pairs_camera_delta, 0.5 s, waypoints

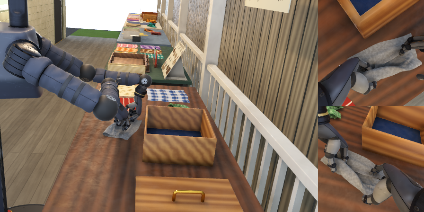R -212 82 1627, -41 67 62, 87 50 4, 68, tips 15 7 125, 23 86 125, 6 94 126, -10 40 66, -21 39 60. L -188 56 1755, -86 51 2, -50 -84 -21, 17, tips 15 -29 124, 25 -60 126, 6 -63 124, -10 -43 56, -22 -42 51. Base. Camera 686, 8 -94 -33

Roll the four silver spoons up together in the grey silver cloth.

R: position x=-9 y=-11 z=+3 rotation rx=-0.5 ry=+7.5 rz=-16.4 grip=-3 thumb thumb_x=+0 thumb_y=+0 thumb_z=+0 index index_x=+0 index_y=+0 index_z=+0 middle middle_x=+0 middle_y=-7 middle_z=+0 ring ring_x=+0 ring_y=+0 ring_z=+0 little little_x=+0 little_y=+0 little_z=+0 | L: position x=+0 y=+0 z=+0 rotation rx=-0.1 ry=+0.0 rz=+0.0 grip=-15 thumb thumb_x=+2 thumb_y=-16 thumb_z=-4 index index_x=-2 index_y=+11 index_z=-3 middle middle_x=+0 middle_y=+4 middle_z=-1 ring ring_x=+0 ring_y=+0 ring_z=+0 little little_x=+1 little_y=+0 little_z=+0 | base forward=+0 left=+0 turn_left=+0.0
